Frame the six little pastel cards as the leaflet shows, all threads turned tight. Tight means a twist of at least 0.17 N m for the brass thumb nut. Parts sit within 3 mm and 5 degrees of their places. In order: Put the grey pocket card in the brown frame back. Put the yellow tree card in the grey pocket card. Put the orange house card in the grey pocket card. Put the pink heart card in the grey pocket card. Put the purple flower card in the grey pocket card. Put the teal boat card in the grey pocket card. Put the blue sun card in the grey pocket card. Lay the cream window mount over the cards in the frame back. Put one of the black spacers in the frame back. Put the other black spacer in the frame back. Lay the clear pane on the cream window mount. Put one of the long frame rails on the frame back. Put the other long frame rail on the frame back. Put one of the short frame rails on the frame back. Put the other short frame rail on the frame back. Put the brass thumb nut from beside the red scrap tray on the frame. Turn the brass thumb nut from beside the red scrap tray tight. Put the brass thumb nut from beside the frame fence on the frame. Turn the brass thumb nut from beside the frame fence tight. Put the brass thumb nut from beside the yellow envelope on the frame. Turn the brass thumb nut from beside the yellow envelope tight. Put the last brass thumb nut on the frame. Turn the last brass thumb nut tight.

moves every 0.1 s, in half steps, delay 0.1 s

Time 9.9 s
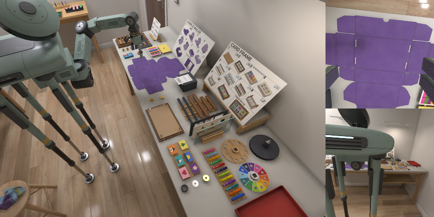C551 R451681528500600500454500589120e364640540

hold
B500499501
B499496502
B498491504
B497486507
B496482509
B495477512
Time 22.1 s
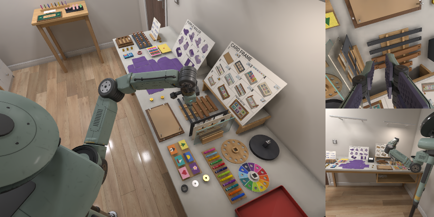C551 R533673396512596525484477596018e439642394

R528500460473476509500e555498482
R525500461473476509500
R524498465477478507500
R519498474482482505500
R513500482489490504500
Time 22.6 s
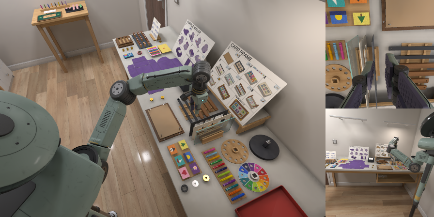C551 R539673386501600504465497594018e453643390

R505500489495496502500
R502500496497498501500
hold
hold
R513508506
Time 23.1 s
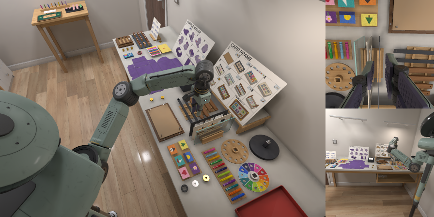C551 R540673385499600500462500592018e456643389

R532518513500500500496
R554532521500502500500
R569542527
R577548528
R575554529501502498500e568522464
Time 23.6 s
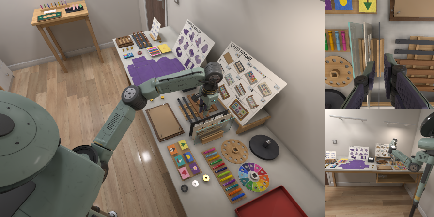C551 R553680390499600499463500593014e466647385

R550556520
R526556510
R511548505
R504536502
R500520500
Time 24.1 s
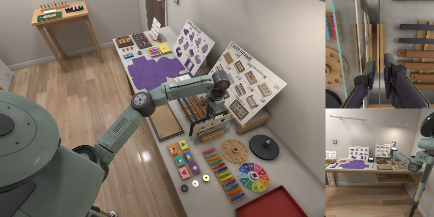C551 R562694393500600500463500593014e475654381

R500506500
hold
hold
R500500500500500500486
hold
hold
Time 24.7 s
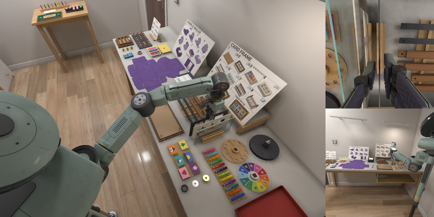C551 R562695393500600500463500593012e475655382

hold
hold
hold
hold
R500482500
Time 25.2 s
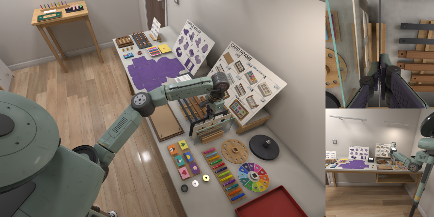C551 R562695393500600500463500593001e475655382

R500462500
R496444500501500498500
R488444501500498496500e490466497
R472454507494492488500
R454466509491486482500
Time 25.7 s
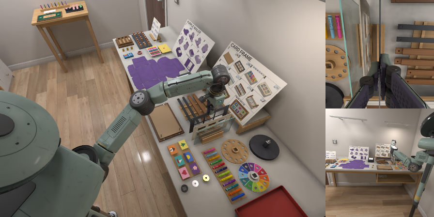C551 R561684393502600500462501593001e474650381

R438472513487480476500
R430472513487478472500
R430476513487478472500
R433482510487478472500e380522542
R435492511485478471500e379530535
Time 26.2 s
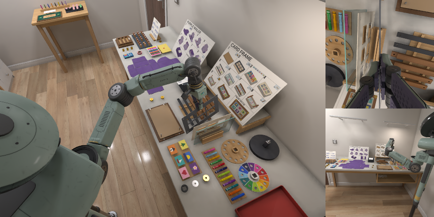C551 R544677396527596493448520583001e447652395

R438500510484480473500
R439508511484478473500
R443514508487478472500
R447516508489480472500
R450518507488480474500e404560496
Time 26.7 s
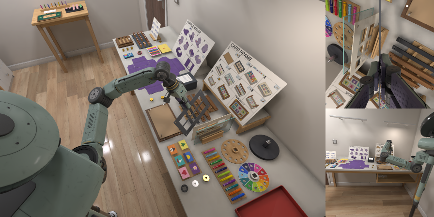C551 R528678399552585490442544568001e417663402

R456520508487482476500
R457522506489484477500
R457526506489482477500
R455530507488480474500
R452532508487480472500
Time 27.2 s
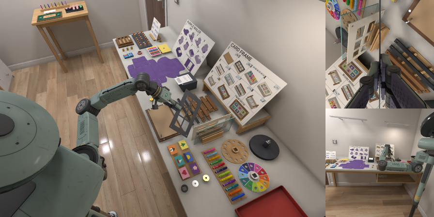C551 R516684400572569493443564552001e394681399

R452534508487478472500e422594449
R453538506487478472500e425594440
R454538504487480472500
R453542506486478473500
R455542507486478473500
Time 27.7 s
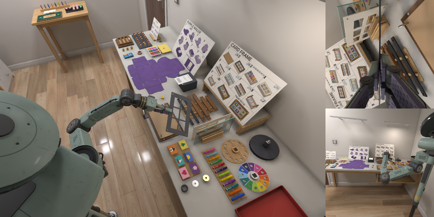C551 R503694402588547502455583533001e374707384

R457542506489478472500
R458544504489478472500
R458548504487478472500e489602379
R460546505486480473500
R459546507488480474500
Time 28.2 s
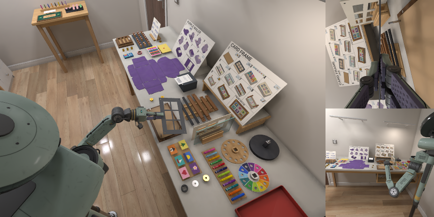C551 R492706404596524517474595516001e367736356

R457548506489478472500
R458544504489478472500e520556370
R463538504487480476500
R471532506491486482500
R480522504494490488500
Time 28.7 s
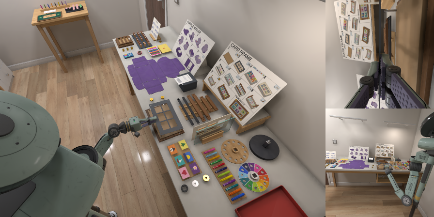C551 R481717405594503534496600502001e372753322

R488514501496496494500
hold
hold
hold
R500502500
R500506500
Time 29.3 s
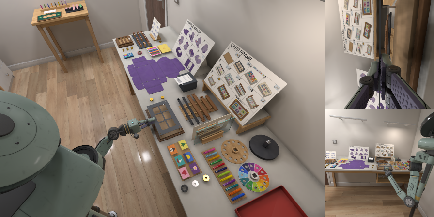C551 R479719405593500537500600500001e371754316

R500508500
R500508500
R500508500
R501508498
R500500500
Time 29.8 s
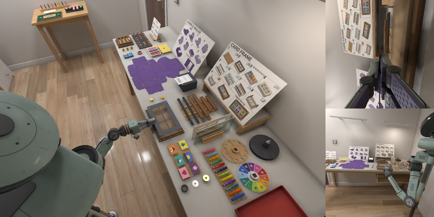C551 R479721405593499537501600500001e371754315

hold
hold
hold
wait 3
R501502503
R502502501
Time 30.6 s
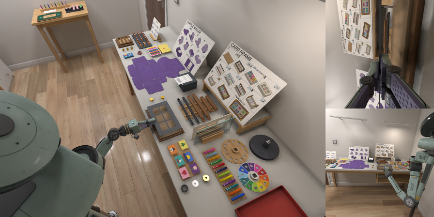C551 R479721405593500537500600500001e371754316

R501500498
R500500496
R497500496
R497500501
hold
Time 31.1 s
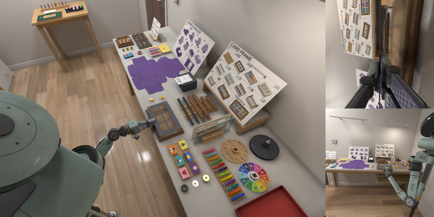C551 R479721405593500537500600500001e371753315

hold
hold
R502500501
hold
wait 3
R501504498
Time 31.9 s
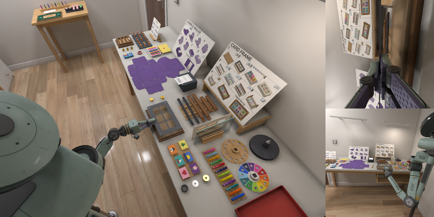C551 R479721405593500537500600500001e371754316

hold
hold
R500500500
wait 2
R499502502
R499506502
R499510502
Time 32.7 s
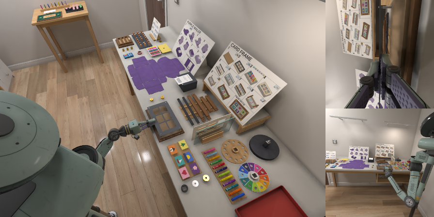C551 R480722405593500537500600500001e371753315

R497510501
R499508497
R502504496
R505504498
R504500502
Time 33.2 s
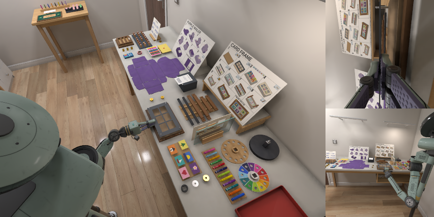C551 R480724405593500537500600500001e371753314

R503500504
R500500504
R499502502
R498502499
R498504499498500504500
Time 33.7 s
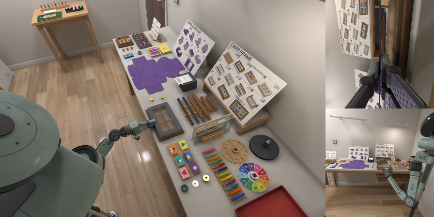C551 R480724406593500537500600500001e371754315

R500504500498500508500
R500504500498500508500
R500502500497500505500
R500502500498500504500
hold
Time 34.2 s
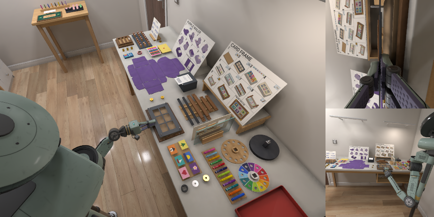C551 R480725405593505537495600498001e370752316

hold
hold
Re489492504
Re474480512
Re465472517
